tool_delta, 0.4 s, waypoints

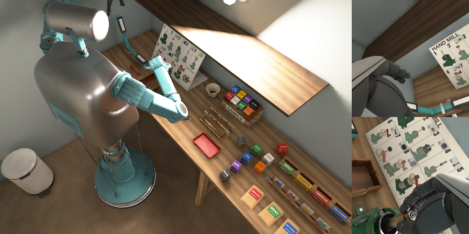R -65 1100 1100, 5 100 -4, 42 1 91, 13, tips 15 30 124, 25 57 125, 7 59 125. L -348 794 1348, 0 100 0, -56 0 -83, 96, tips 15 12 123, 21 -106 124, 4 -106 125. Base. Camera 2069, -1 81 59, 100 1 0

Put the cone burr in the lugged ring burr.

R494502470500500500527t500487500i499518500m500517500 L500500500 B500499500
